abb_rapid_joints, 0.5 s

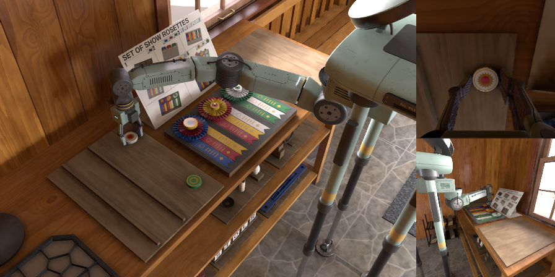R joints -17 98 -95 44 99 -92 -120, 767 431 27, 0 0 -100, 0 -100 0, 57. Torso joints 606. Base. Camera -144 1063 1132, 45 -53 -72, -76 -65 0
MoveAbsJ [-16.6,97.9,-94.7,43.8,98.9,-92.3,-119.8], vmax, fine, tool0;
g_MoveTo 56.9;
Set_torso [606.5];
Set_base [0.0,0.0,0.0];

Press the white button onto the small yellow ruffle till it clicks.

g_MoveTo 40.0;
Set_base [0.0,0.1,0.0];
